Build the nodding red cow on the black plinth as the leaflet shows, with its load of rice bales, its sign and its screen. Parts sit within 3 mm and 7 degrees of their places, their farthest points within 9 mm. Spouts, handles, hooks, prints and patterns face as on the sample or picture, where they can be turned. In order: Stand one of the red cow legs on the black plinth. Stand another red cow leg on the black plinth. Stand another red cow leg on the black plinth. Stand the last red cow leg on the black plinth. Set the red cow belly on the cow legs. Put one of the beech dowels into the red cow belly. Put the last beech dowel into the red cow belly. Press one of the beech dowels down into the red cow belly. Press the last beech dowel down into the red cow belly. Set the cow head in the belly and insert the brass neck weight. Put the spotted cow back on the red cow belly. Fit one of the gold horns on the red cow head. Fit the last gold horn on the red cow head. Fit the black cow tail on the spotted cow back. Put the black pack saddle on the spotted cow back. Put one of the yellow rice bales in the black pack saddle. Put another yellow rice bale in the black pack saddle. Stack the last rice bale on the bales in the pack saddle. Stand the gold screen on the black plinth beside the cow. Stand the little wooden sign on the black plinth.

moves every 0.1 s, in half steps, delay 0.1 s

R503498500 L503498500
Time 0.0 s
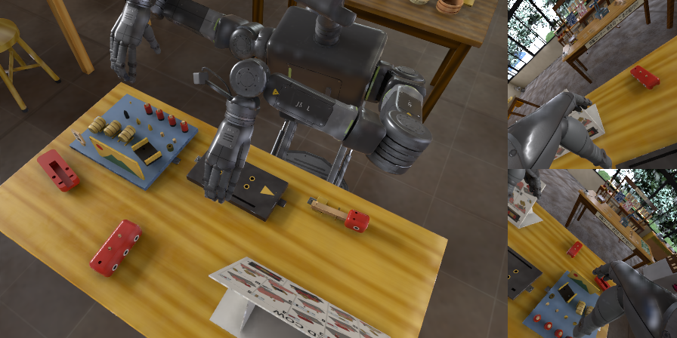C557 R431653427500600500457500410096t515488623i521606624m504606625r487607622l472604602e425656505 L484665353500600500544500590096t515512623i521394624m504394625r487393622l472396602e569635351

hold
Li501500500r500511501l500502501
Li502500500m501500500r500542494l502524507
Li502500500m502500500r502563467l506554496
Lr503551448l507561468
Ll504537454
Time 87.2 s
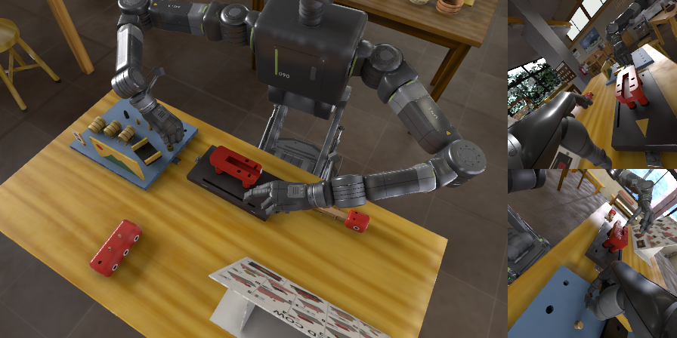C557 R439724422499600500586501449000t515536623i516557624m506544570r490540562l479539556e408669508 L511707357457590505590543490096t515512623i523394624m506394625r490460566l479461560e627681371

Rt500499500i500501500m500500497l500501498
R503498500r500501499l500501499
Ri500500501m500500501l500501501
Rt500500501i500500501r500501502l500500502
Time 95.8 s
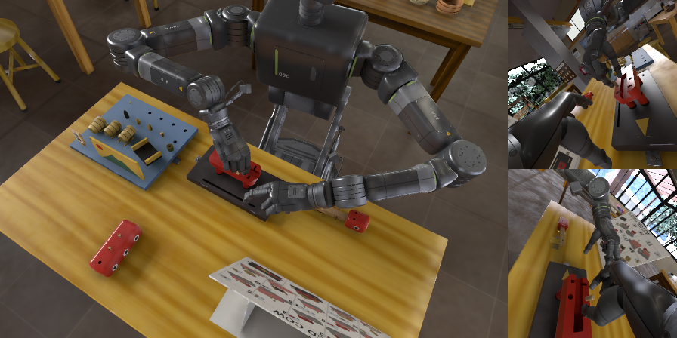C557 R490700383503600494554493416022t514519624i515568625m507544571r490540564l479539558e413662454 L511707356457590505590543490096t515512623i523394624m506394625r490460566l479461560e627681371

R428494554503526500500t501505500m499500502l500500501e469490585
R414508565503524500500m500500502l500500501
R409514569503518500500
R408516570503514500500m500500502
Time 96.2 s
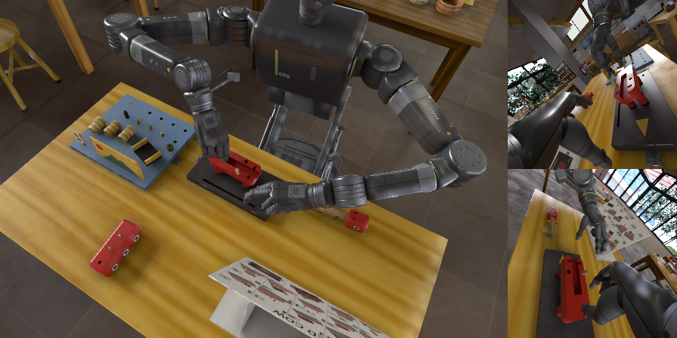C557 R474701395503600495539495408018t515524624i515569625m506544573r490540566l479539559e407662475 L511707357457590505590543490096t515512623i523394624m506394625r490460566l479461560e627681371

R406516569501512502500
R411516568503514503500
R409518566504514502500
R411520568503514500500
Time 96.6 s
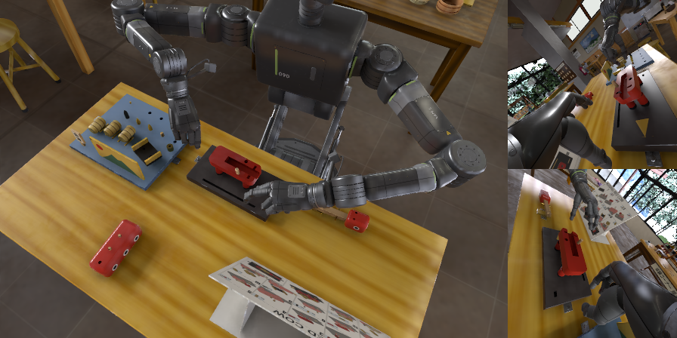C557 R454705409502600497530496405017t515524624i515569625m506544574r490540566l479539560e407666501 L511707357457590505590543490096t515512623i523394624m506394625r490460566l479461560e627681371

R409522566503514500500
R408524567504516502500
R413526564504520502500
R420532560504526502500
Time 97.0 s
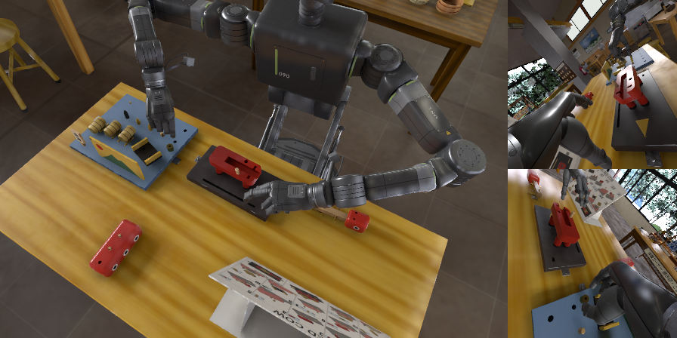C557 R435710423501600498518498402017t515524624i515569625m506544574r490540566l479539560e414666523 L511707357457590505590543490096t515512623i523394624m506394625r490460566l479461560e627681371

R441540545504526502500e527504553
R472546523501520502500
R494538505501510502500
R503518500501504502500
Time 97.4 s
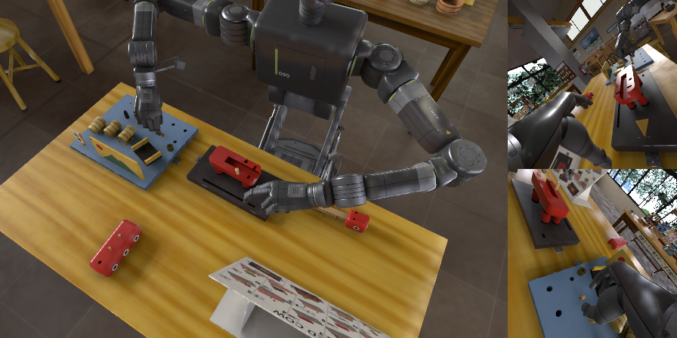C557 R427719429500600500504500400017t515524624i515569625m506544574r490540566l479539560e418667531 L511707357457590505590543490096t515512623i523394624m506394625r490460566l479461560e627681371

hold
hold
hold
R502498499
hold
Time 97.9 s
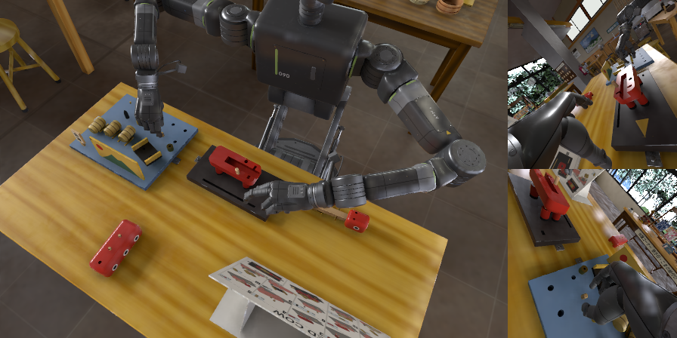C557 R427719429500600500503500400017t515524624i515569625m506544574r490540566l479539560e418667530 L511707357457590505590543490096t515512623i523394624m506394625r490460566l479461560e627681371

L503494500503498500500t500495501i500508501m500505500
L503486500510492500500
L503480500517486499500t500496501m500505500
L501482502523480499500t500495500m500505500
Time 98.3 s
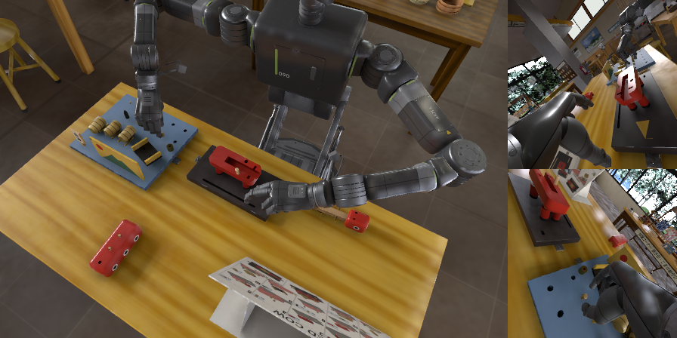C557 R427719429500600500503500400017t515524624i515569625m506544574r490540566l479539560e418667530 L511705357457590509590543497092t515508624i523402625m506399625r490460566l479461560e627680371

L500486503527476498500t500493501i500502500m500502500r500500499
L496490508528476500500t500498500i501500500m500502500
L494496515528476500500t499500500m500501500
L494498521528476500500t500501500
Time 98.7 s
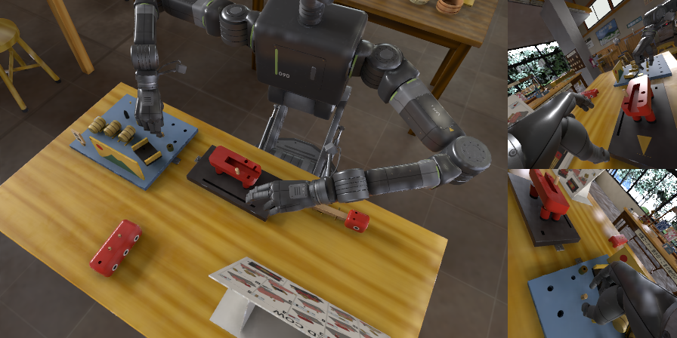C557 R427719429500600500503500400017t515524624i515569625m506544574r490540566l479539560e418667530 L510703358456588518589541518086t515503625i524403625m506401625r490460566l479461560e628677371

L490498526530476499500
L487500531530476499500
L485504538530476499500e493482495
L483508545530476499500
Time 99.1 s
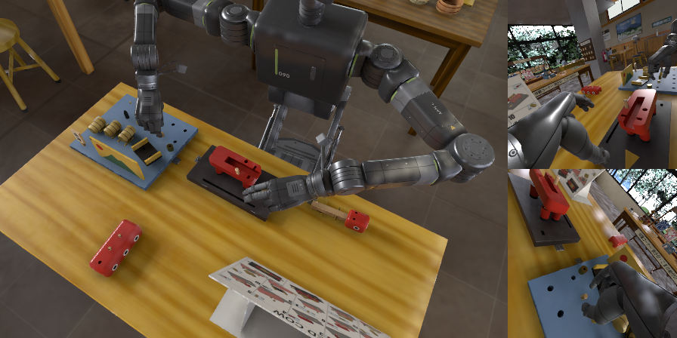C557 R427719429500600500503500400017t515524624i515569625m506544574r490540566l479539560e417667530 L507703364452583528584534541086t515503625i524403625m506402625r490460566l479461560e628674371

L481508546530476499500
L481508546530476499500
L484508541530476499500
L486508537530476499500
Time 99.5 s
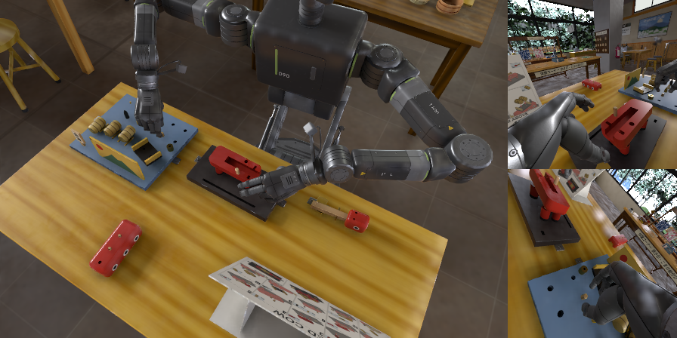C557 R427719429500600500503500400017t515524624i515569625m506544574r490540566l479539560e418667530 L503705374448577536576523561086t515503625i524403625m506402625r490460566l479461560e626676370

L490508529530476499500
L492508522530474499500
L496508514530474499500
L499508511528476500500
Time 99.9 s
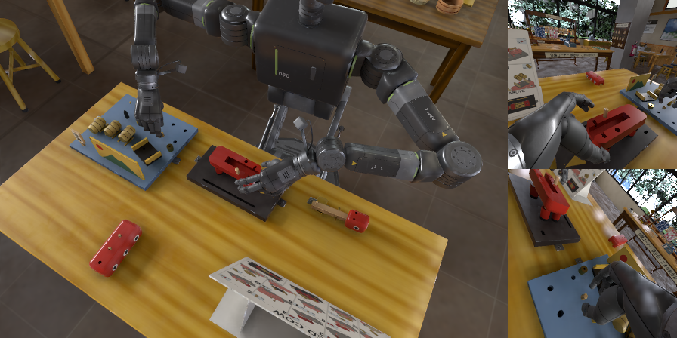C557 R427719429500600500503500400017t515524624i515569625m506544574r490540566l479539560e418667530 L501707380442569542564507577086t515503625i524403625m506402625r490460566l479461560e623683370

L501512507526480500500
L503518503519486498500
L503516500512490498500
hold
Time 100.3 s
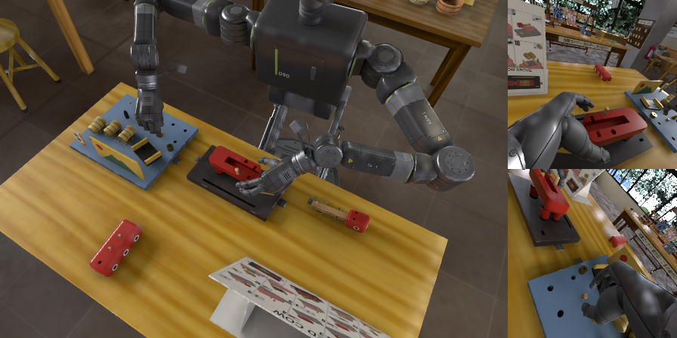C557 R427719429500600500503500400017t515524624i515569625m506544574r490540566l479539560e418667530 L500710381437563545553494584086t515503625i524403625m506402625r490460566l479461560e622687370

hold
hold
R503508500t500504500i500496500
R503516500
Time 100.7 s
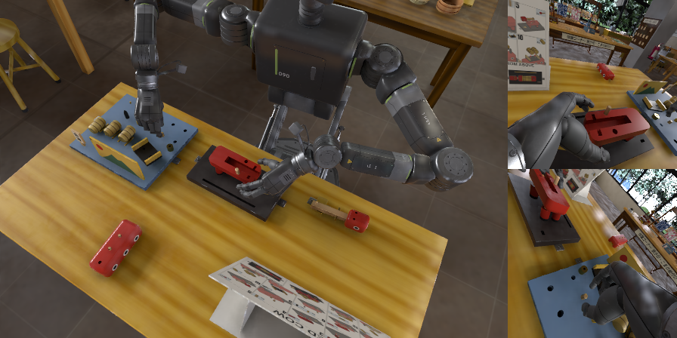C557 R428721429500600500503500400015t515526624i515568625m506544574r490540566l479539560e418667530 L500710381436562545552493585086t515503625i524403625m506402625r490460566l479461560e622687371

R503520500t500504500i500496500
R503516500t500504500i500496500
R503510500t499500500i500499500
Rt500504499i500495499m500500499r500500499l500500499
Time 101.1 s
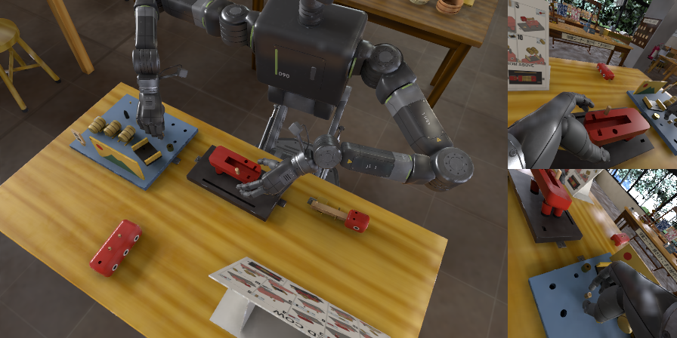C557 R428724429500600500503500400010t515529624i516564625m506544574r490540566l479539560e417667530 L500710381436562545552493585086t515503625i524403625m506402625r490460566l479461560e622687371

Rt500501500i500499500m500499500r500500501l501500500
Rt500502500i500497500r499500500
Rt501506499i501494499m500500498r500500499l500500499
Rt500501500i499500500m500501500r499500500l500500501
Rr500500501l500500501
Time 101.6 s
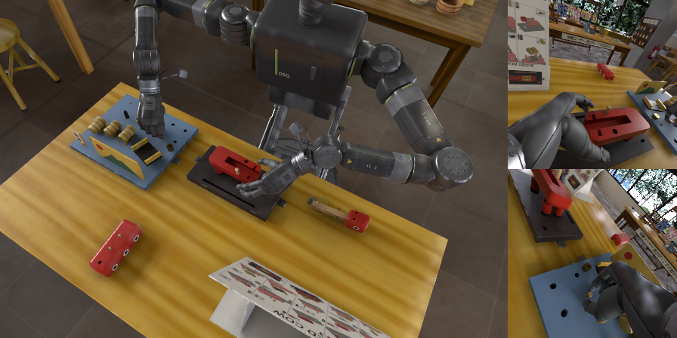C557 R428724429500600500503500400002t516533624i516559625m506543573r490540565l479539559e417667530 L500710381436562545552493585086t515503625i524403625m506402625r490460566l479461560e622687371

Rt499497501i499504501m500500501r500500501l500500501
R503498497
hold
hold
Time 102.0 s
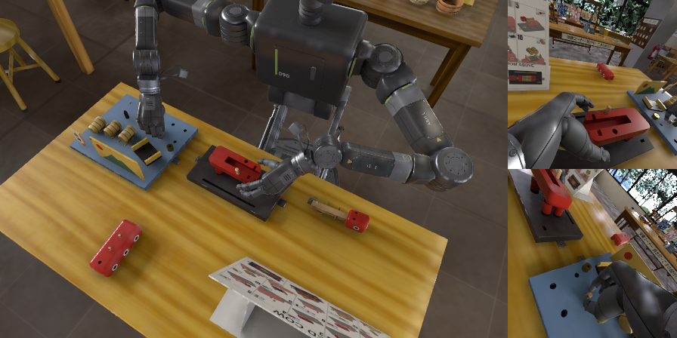C557 R428724429500600500503500400007t515531624i515562626m506544574r490540566l478539560e417667530 L500710381436562545552493585086t515503625i524403625m506402625r490460566l479461560e622687371

hold
R501496502t500506500i501494500
hold
Rt500506500i501494500
Rt500505500i500494500
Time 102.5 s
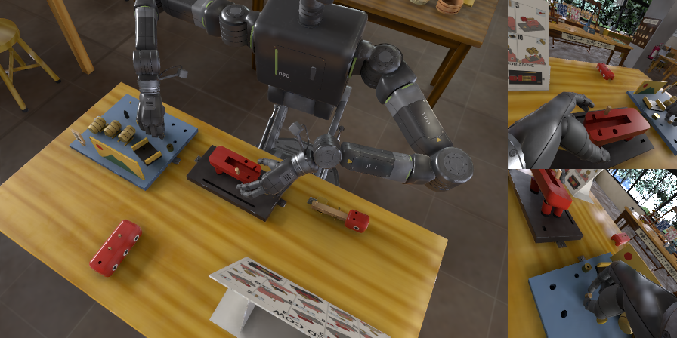C557 R428724429500600500503500400001t515535625i516558626m506544574r490540566l478539560e417667530 L500710381436562545552493585086t515503625i524403625m506402625r490460566l479461560e622687371

Rt501504498i501495498l501500499
Rt501509497i502490496m500500497r500500497l501500497
Rt502513495i503487494
Rm500500497r500500497l501500497
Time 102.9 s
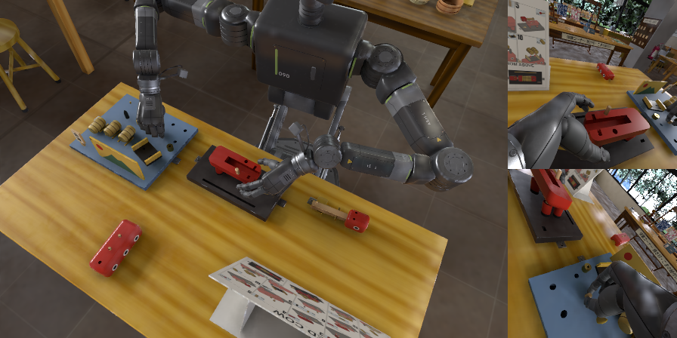C557 R428724429500600500503500400000t515536624i517556626m506544572r490540564l479539558e417667530 L500710381436562545552493585086t515503625i524403625m506402625r490460566l479461560e622687371

Rt501514495m500500497r500500497l501500497
Rt501513496i501487495m500500497r500500497
R503498500m500500497r500500497l500500498
Rt502512496m500500497r500500497l500500498
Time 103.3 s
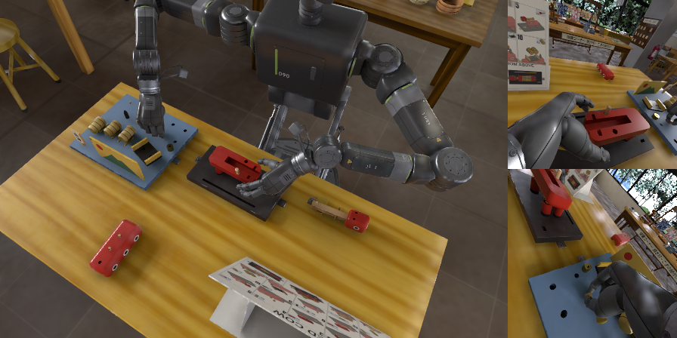C557 R428724429500600500503500400000t514537624i517556625m506544569r490540561l479539555e417667530 L500710381436562545552493585086t515503625i524403625m506402625r490460566l479461560e622687371

hold
R503494500t503513496m500500497r500501497l500501498 Lt500498500i500503500m500503500
R503474500500498500500 L500498500501500502500t500496500i500505500m500505500
R502450499500496500500m500500497 Li500505500m500505500e502492499
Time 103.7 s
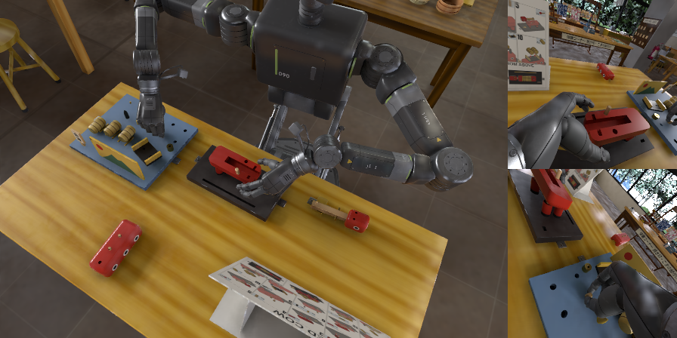C557 R428723429500600500504500400000t515537624i516556625m506544565r490540558l479540553e417667530 L500710381436562545552493585084t515502625i524405625m506404625r490460566l479461560e622687371

R506428498502488499500 L500498500501502502500t500496500i500505500m500505500
R515416493502480496500m500501498r499501499l500501499 Lt500496500i500505500m501505500
R542424476503474495500 L503498500i500505500m501505500
R570442459503474495500 Lt500497500i500505500m500505500
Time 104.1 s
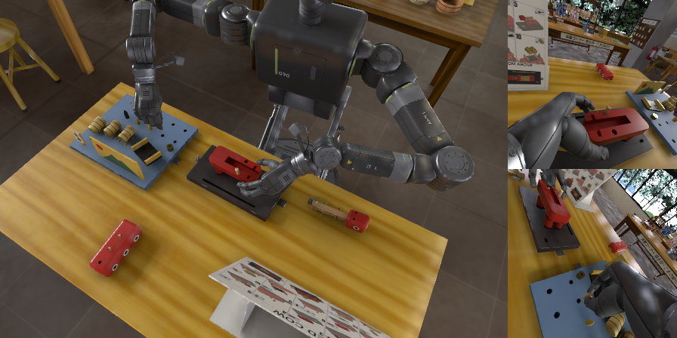C557 R430708428502600501514501401000t515537624i516556625m506545563r490541557l478541551e415666526 L500710381436562546553493584072t515497625i524411625m506410625r490460566l479461560e622686370

R588460446503478495500r500502499l500501499 Lt500497500i500505500m500505500
R592472445502482496500 Lt500497500i500505500m500505500
R594478447500484497500 Lt500497500i500505500m500505500
R596482447500486497500e478486394 Lt500496500i500505500m500505500
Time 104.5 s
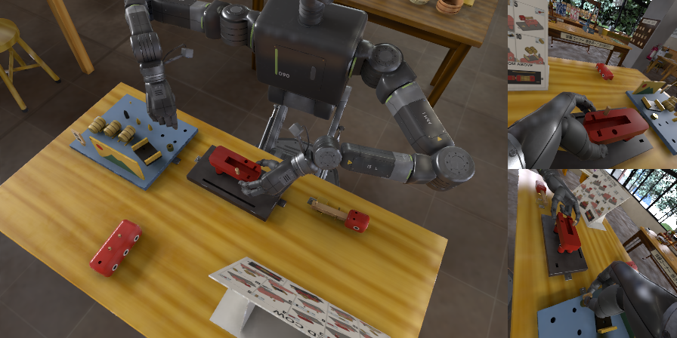C557 R447701417504600503529502404000t515537624i516556625m506545563r490543556l478542550e408665507 L500710381436562546553492584063t515494625i524417625m506416625r490460566l479461560e622686370

R594486447503488497500e484480389 Li500505500m500505500
R595486446502488499500 Lt500501500i500505500m500505500
R595488446500488497500 Lt500502500i499500500m500505500
R595486446499488496500 Lt500495500i499502500m500501500
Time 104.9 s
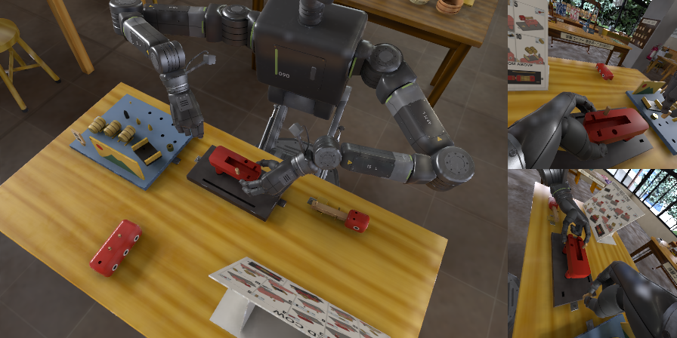C557 R467698406505600505538503407000t515537624i516556625m506545563r490543556l478542550e406662482 L500710381436562546553492584058t515494625i524421625m506422625r490460566l479461560e622686370

R594488447500488497500 Lt501485499i499504499m500503499r500500498l500499498
R595488449500486497500e530484385 Lt501477498i499509499m500507498r500500497l501500497
R590492449502480496500e533484398 Lt501478498i500510499m499509498l501499497
R583498453501476494500 Lt501478497i499512498m499511497r500500497l501499497
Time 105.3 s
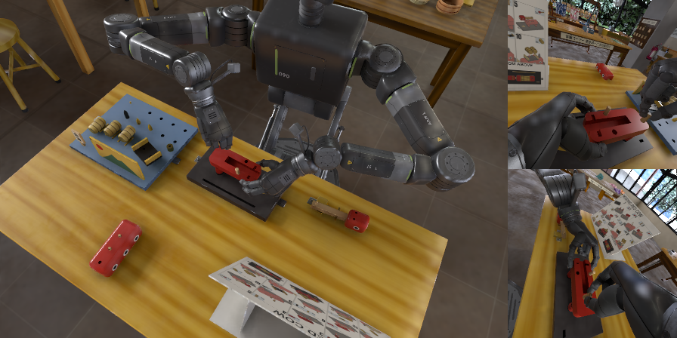C557 R486696394507600507547503412000t515537624i516556625m506545563r490543556l478542550e412658459 L500710381436562546553492584055t515491624i523421625m507422625r490460563l479461557e622686370

R553512470502482496500 Li499513498r500500497
R522524489500488497500 Ll500500498
R503518500 Lt501478498r500500497l500500498
R498506504499498498500
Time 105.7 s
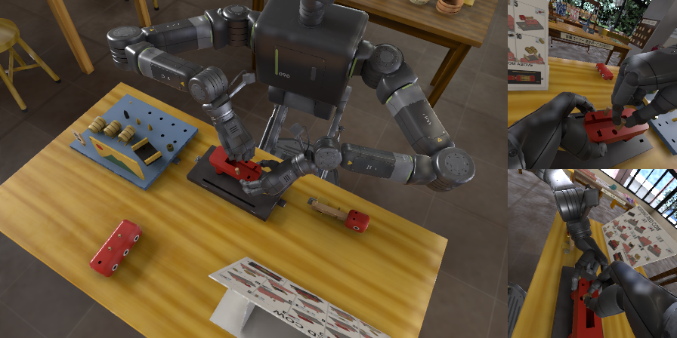C557 R496700389508599509557503418000t515537624i516556625m506545563r490543556l478542550e415661451 L500710381436561546553492584055t515492624i523422625m506422625r490460560l479460554e622686370

Li499512499r500499497l500499498
R501498502
hold
R501500502 Lr499499499l500499498
R503504503498500501500
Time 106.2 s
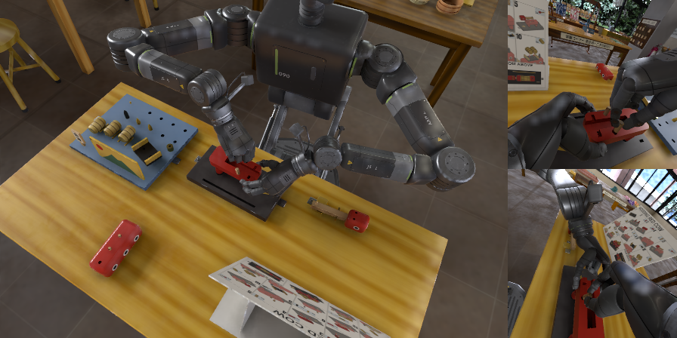C557 R495700389509599509557502418000t515537624i516556625m506545563r490543556l478542550e415661451 L500710381436561546553493584055t515492624i523422626m506422625r490459557l479459552e622686370

R503506503
R503506503498500501500 Lm500510498r500499499
hold
R500502503
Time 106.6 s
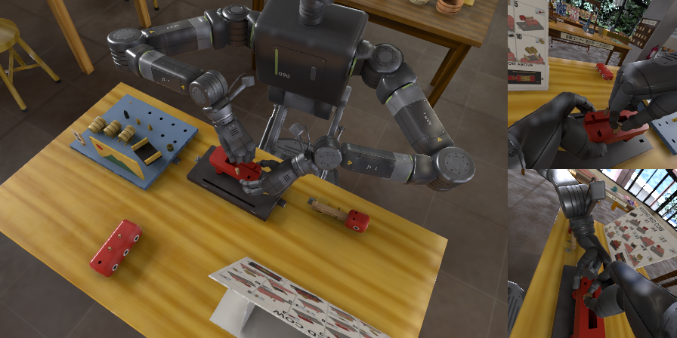C557 R496701389508599508558502418000t515537624i516556625m506545563r490543556l478542550e415661451 L500710381436561546553493584055t515492624i523422626m506422625r490458556l478458551e622686370

R500504503
hold
R501504502
hold
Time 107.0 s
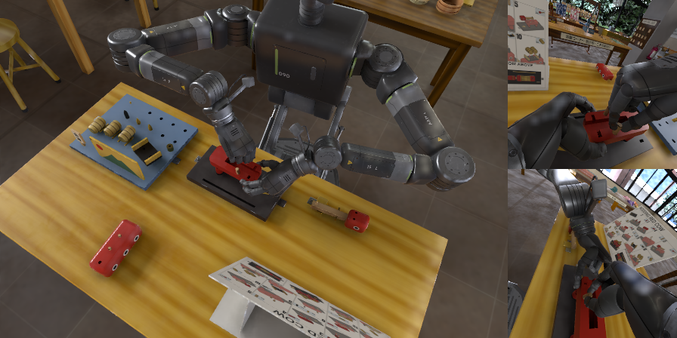C557 R496701389508599508558502418000t515537624i516556625m506545563r490543556l478542550e415662451 L500710381436561546553493585055t515492624i523422626m506422625r490457556l478458551e622686370

hold
hold
R501500502t501507498i501494498
R501498502t500499500i500499500
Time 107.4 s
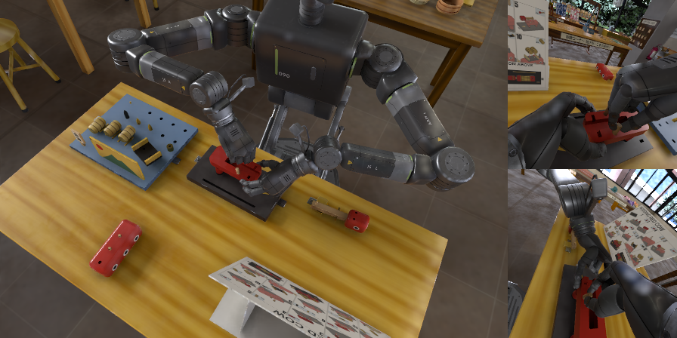C557 R496702389508599508558502418000t515537624i516556625m506545563r490543556l478542550e415662451 L500710381436561546553493585055t514492624i523422626m506422625r490457556l478458551e622686370

Ri500501500
Rt500498500i500501500
R501498502t500498500i500502500
R501496502t500498500i499503500
R501484502t500496500i499506500m500499504r500498504l500499503
R501472502
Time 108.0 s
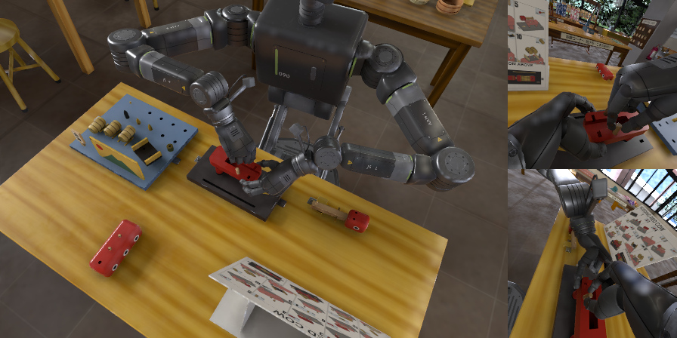C557 R496701389508599508557502418004t515533624i516560626m506545563r490543556l478542550e415661451 L500710381436561546553493585055t515492624i523422626m506422625r490457556l478458551e622686370

R501462502m500499508r500498507l501498506
R501462502m500500505l501499503
R500474503m500501504r500500504l501498503
Rm500500502r500500502l501499503
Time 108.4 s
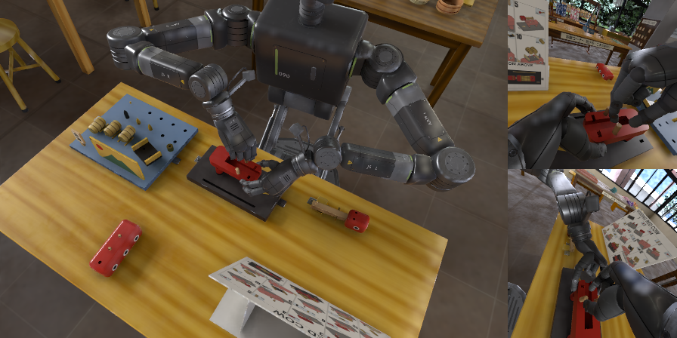C557 R496694389508599508557502418009t515530624i515564626m507544570r490540563l479540556e415658451 L500710381436561546553493585055t515492624i523422626m506422625r490457556l478458551e622686370

Rm500500502r500500502
Rm500500502r500500502l500500502
R501498502m500500502
hold
Rm500500501
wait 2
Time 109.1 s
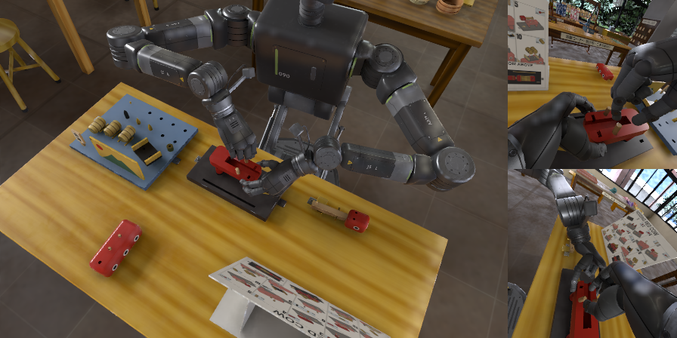C557 R496694389508599508557502418009t515530624i515564626m507544574r490541566l479539559e415658451 L500710381436561546553493585055t515492624i523422626m506422625r490457556l478458551e622686370

Rt505501500i500503500m499500502
Rt528514497i499525500m499502517r500499507l500500502 Lt503477498i499511498r500499500
Rt546532485i503554491m497527545r499507532l500499514
Rt545548469i507566478m496578544r494547553l493522540
Rt520555458i510551473m498599514r494592533l483565536
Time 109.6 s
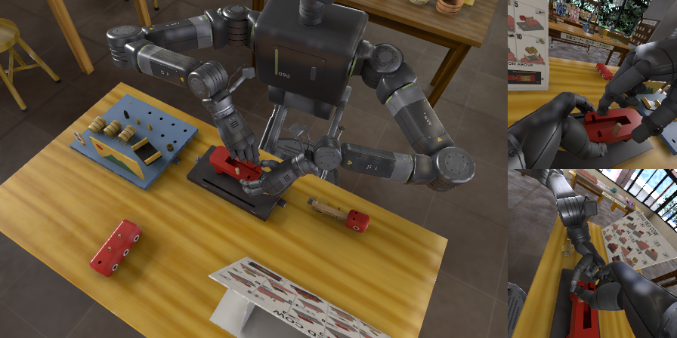C557 R496694389508599508557502418020t561558612i517615619m503571621r489549601l479539578e415658451 L500710381436561546553493584055t515492625i523422625m506422625r490457556l478458551e622686370

Rt496545463i509526480m501581482r494591502l479578512
Rt492525478i505510491l486560487
R501498502t495507494i502496504m502516487l496525485
Rt501494506i499459520m501480513r500494504l500506495
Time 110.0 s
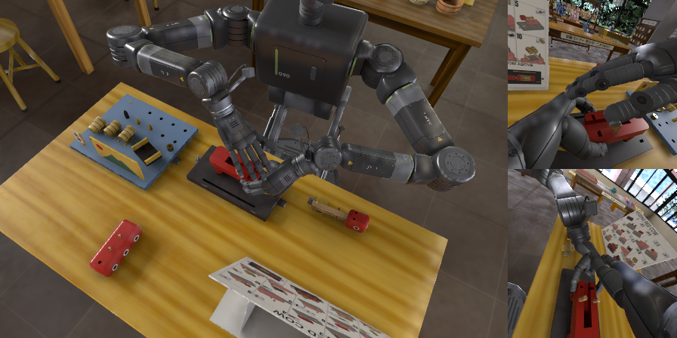C557 R496694389508599508557502418030t561601575i526641600m504651604r483639604l459619589e415658451 L500710381436561546553492584055t516492625i523422625m506423625r490457556l478458551e623686370

Rt497482517i496414505m500420517r503446517l503478514
Rt486474522i495411462m501394479r506405491l513435510
Rt474472519i496446446m501418443r506414451l518420476
Rt478484508m501468445r504454443l513445453
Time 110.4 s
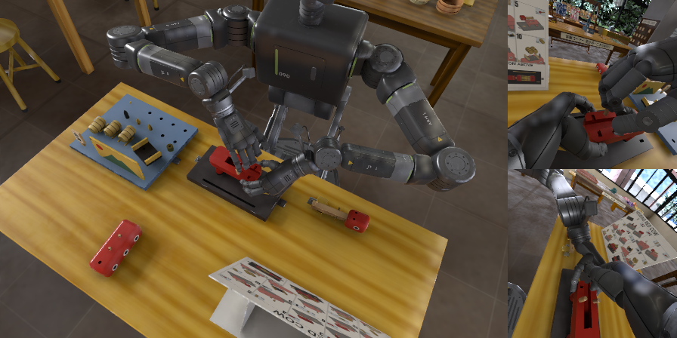C557 R496694389508599508557502418000t547576599i521542578m505543591r489545597l470555597e415658451 L500710381436561546553492584055t516492625i523422625m506423625r490457556l478458551e623686370

Rt487490504i500500487l508482458
Rt497497500i500500496m500500493l503500485
Rt499497501i500500498r500501494l501501495 Lt501477497
R500492503500496500500
